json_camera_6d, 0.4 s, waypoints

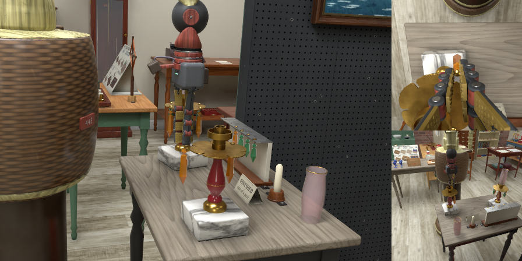R -26 14 1073, -5 96 26, -34 -26 90, 8. Base. Camera 524, 6 -96 -26
{"arm": {"position": [-0.026, 0.014, 1.073], "rotation": [-0.938, 0.048, -0.343, -0.343, -0.261, 0.902], "gripper": 0.008}, "base": [0.000, 0.000, 0.000]}

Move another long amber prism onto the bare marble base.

{"arm": {"position": [-0.004, 0.016, 1.069], "rotation": [-0.938, 0.048, -0.342, -0.343, -0.261, 0.902], "gripper": 0.005}, "base": [0.000, 0.000, 0.000]}
